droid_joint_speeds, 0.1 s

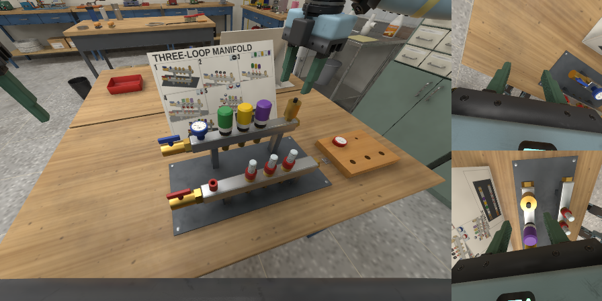R joints 146 27 -92 76 -70 104 -66, 563 -164 247, 0 1 -100, -89 -45 -1, 58. L joints 151 64 -83 112 -63 115 -90, 397 329 262, 0 0 -100, 57 -82 0, 56. Torso joints 358. Base. Head 0 49. Camera 209 0 406, 66 0 -75, 0 -100 0

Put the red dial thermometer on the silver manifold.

[-0.06, 0.43, -0.20, 0.05, -0.12, -0.11, -0.44, 0.47, -0.02, 0.02, -0.01, 0.02, -0.01, -0.02, 0.00, 0.49, 0.010, 0.000, 0.000, 0.00, 0.00, 0.00]
